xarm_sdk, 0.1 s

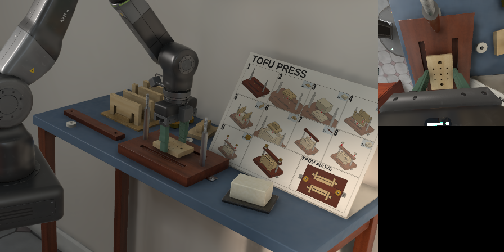R 488 -16 48, 0 0 -100, 94 35 0, 57. Camera -157 -1283 698, 44 81 -39, 89 -45 7
arm.set_servo_cartesian([488.1, -16.1, 48.2, -179.9, -0.2, 110.6])
arm.set_gripper_position(444)

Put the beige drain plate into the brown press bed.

arm.set_servo_cartesian([487.8, -16.6, 41.6, -180.0, -0.2, 110.6])
arm.set_gripper_position(366)
